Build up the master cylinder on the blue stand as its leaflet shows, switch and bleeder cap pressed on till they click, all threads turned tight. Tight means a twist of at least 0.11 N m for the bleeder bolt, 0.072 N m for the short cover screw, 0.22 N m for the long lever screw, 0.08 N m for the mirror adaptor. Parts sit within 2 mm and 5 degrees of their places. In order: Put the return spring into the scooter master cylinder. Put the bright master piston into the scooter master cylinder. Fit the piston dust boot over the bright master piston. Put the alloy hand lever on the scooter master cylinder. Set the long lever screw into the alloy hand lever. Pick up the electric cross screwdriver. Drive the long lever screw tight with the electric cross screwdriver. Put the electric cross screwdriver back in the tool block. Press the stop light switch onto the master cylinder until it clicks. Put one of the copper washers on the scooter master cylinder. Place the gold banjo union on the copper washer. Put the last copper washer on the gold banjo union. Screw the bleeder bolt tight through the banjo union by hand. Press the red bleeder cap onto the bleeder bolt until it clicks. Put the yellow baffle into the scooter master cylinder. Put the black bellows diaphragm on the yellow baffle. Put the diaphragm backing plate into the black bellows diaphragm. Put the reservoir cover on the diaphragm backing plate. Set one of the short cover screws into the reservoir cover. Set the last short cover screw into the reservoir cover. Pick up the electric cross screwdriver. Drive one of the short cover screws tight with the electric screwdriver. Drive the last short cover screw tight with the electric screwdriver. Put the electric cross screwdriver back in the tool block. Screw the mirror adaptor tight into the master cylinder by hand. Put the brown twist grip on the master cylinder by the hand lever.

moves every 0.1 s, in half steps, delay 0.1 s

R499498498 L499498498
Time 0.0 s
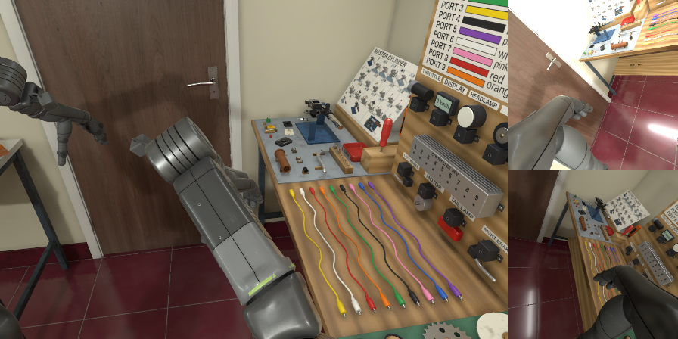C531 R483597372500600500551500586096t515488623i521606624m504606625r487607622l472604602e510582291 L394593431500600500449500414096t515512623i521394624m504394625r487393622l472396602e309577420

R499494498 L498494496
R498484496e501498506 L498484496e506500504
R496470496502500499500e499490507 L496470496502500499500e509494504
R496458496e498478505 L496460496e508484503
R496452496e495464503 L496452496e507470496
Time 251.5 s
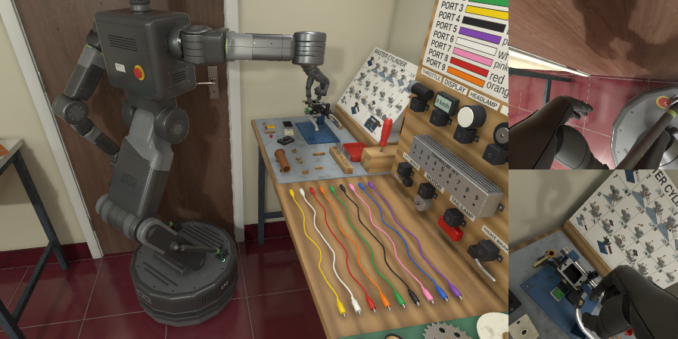C531 R562621578488599489596514523010t515529624i515564626m506543575r490540566l479539560e538551501 L349734570538583459570445454096t515512623i521394624m504394625r487393622l472396602e328612544

R528542377504558485500
R532546381504556485500
R539552389504552487500
R541556399505546488500
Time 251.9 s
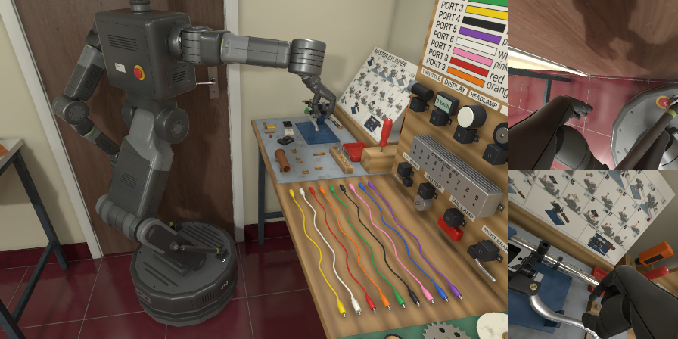C531 R568629555496600496599504486010t515529624i515564626m506543575r490540566l479539560e534554487 L349734570538583459570445454096t515512623i521394624m504394625r487393622l472396602e328612544

R542556419504536491500
R539550440504528494500
R533538463503518496500
R522528478501512497500
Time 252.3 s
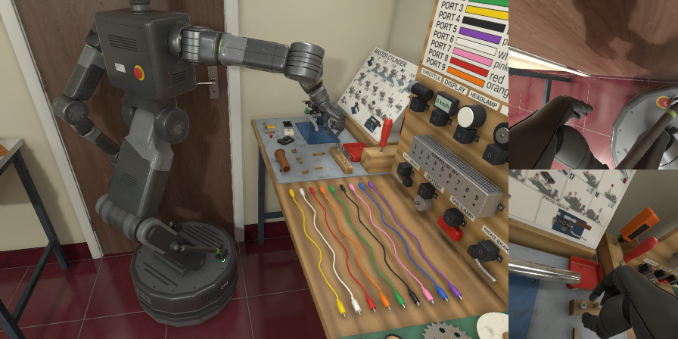C531 R576640541500600500594500466010t515529624i515564626m506543575r490540566l479539560e532556483 L349734570538583459570445455096t515512623i521394624m504394625r487393622l472396602e328612544

R511514490
R504504498
hold
hold
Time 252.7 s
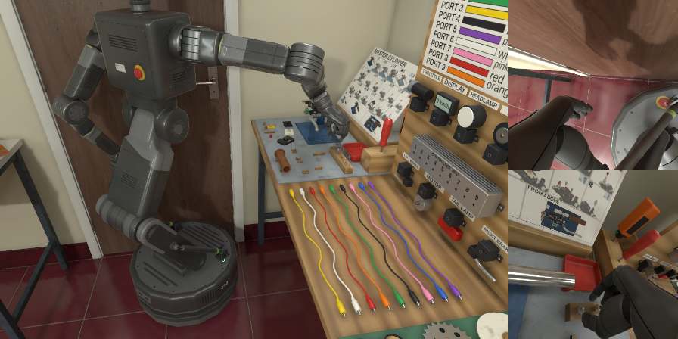C531 R578642540500600500593500464010t515529624i515564626m506543575r490540566l479539560e532556483 L349734570538583459570445454096t515512623i521394624m504394625r487393622l472396602e328612544

R499514503
R497530504e507500514
R497536504e507506519
R500526504e505502511
R498520501500502500500
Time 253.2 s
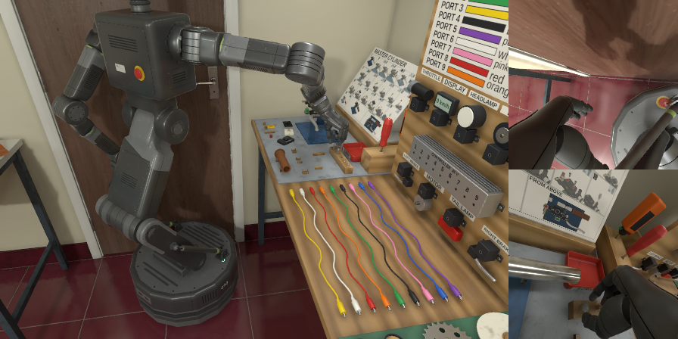C531 R578646540500600500593500464010t515529624i515564626m506543575r490540566l479539560e533557486 L349734570538583459570445454096t515512623i521394624m504394625r487393622l472396602e328612544

R499514503
R499506503
hold
hold
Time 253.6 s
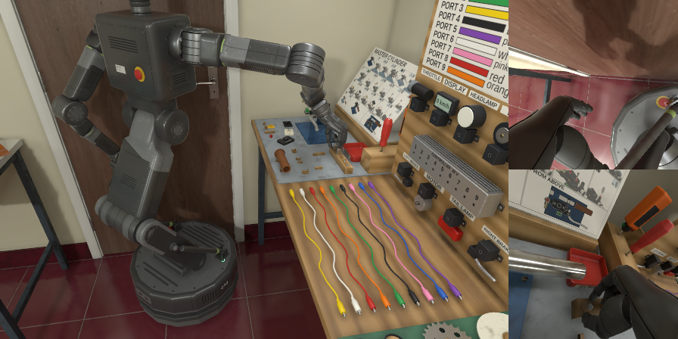C531 R578650540500600500593500463010t515529624i515564626m506543575r490540566l479539560e534557487 L349734570538583459570445455096t515512623i521394624m504394625r487393622l472396602e328612544

hold
Rt501506500i501493500
hold
Rt500506500i501493500
Rt500501500i501495500
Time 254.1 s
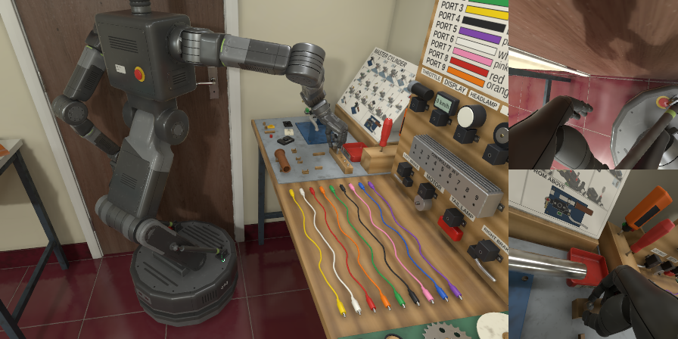C531 R578650540500600500593500463004t515533625i516559626m506543575r490540566l479539560e534557487 L349734570538583459570445454096t515512623i521394624m504394625r487393622l472396602e328612544

Rt500507498i501491497m500500499r500500499l500500499
Rt501513495i502485494m500500497r500500497l500500497
R499500503t502518494i503482492
Rm500500497r500500497l501500497
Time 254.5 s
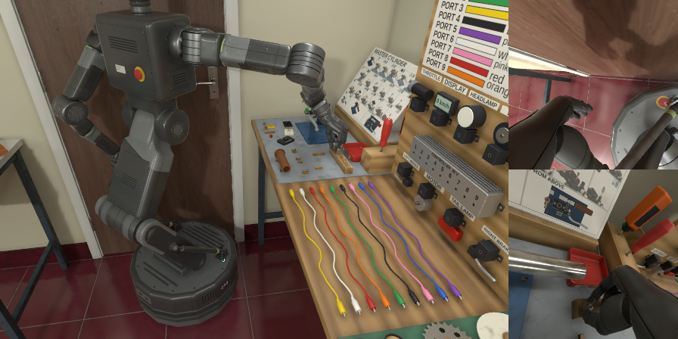C531 R578650540500600500593500463002t515533624i516557626m506543573r490540565l479539558e534557487 L349734570538583459570445454096t515512623i521394624m504394625r487393622l472396602e328613544

Rt502517494m500500497r500500497l501501497
Rm500500497
Rm500500497r500500497l500500498
Rm500500497l500500498
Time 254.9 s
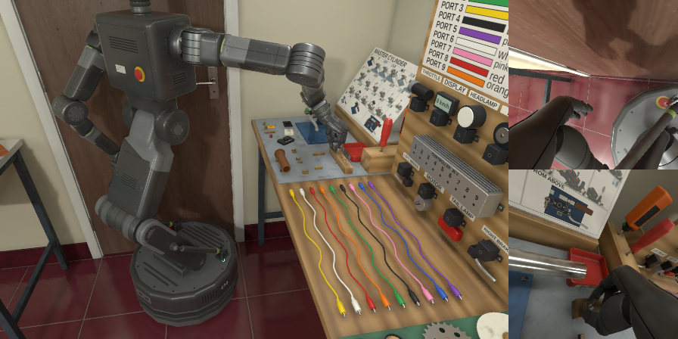C531 R578650540500600500593500463002t515534624i516557626m506544569r490540560l479540554e534557487 L349734570538583459570445455096t515512623i521394624m504394625r487393622l472396602e328612544

Rm500500497r500501497l500500498
hold
Rm500500497r500501498l500501498
hold
R499496503
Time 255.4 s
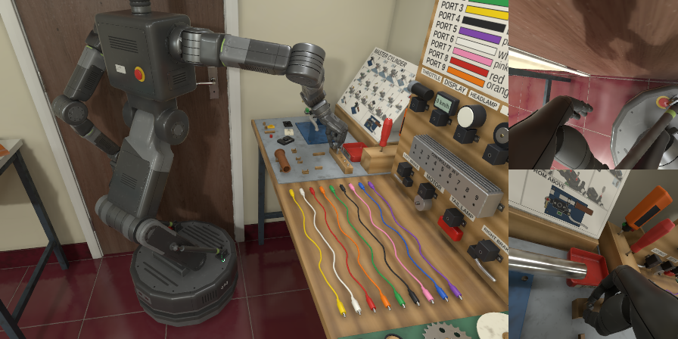C531 R578650540500600500593500463002t515534624i516557626m506544565r490541557l478541552e534557487 L349734570538583459570445454096t515512623i521394624m504394625r487393622l472396602e328612544

Rm500501498r500501499l500501499
hold
hold
R499486503r499501499
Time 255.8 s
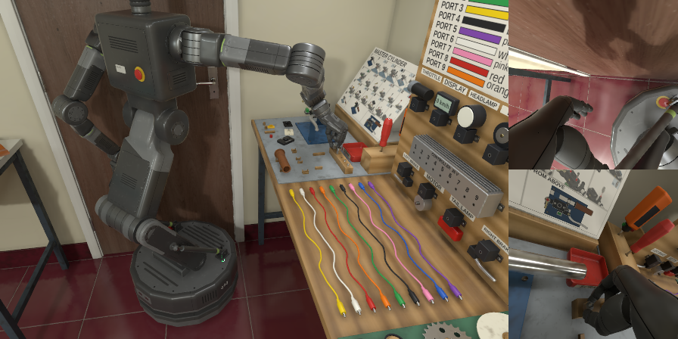C531 R578650540500600500593500463002t515534624i516557626m506545563r490542556l478542551e534557487 L349734570538583459570445454096t515512623i521394624m504394625r487393622l472396602e328612544

R499472503
R499458503
R496452504500498500500
R485450519500488500500
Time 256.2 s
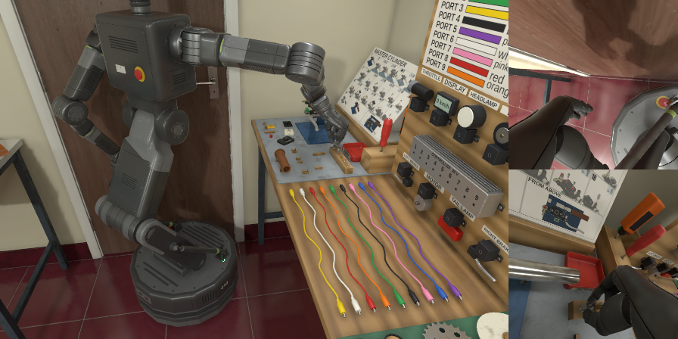C531 R577643540500600500593500464002t515534624i516557626m506545563r490543556l478542550e533556484 L349734570538583459570445454096t515512623i521394624m504394625r487393622l472396602e328612544

R472452534500476500500
R463452556500458500500
R459448574498444501500
R461446587498432501500
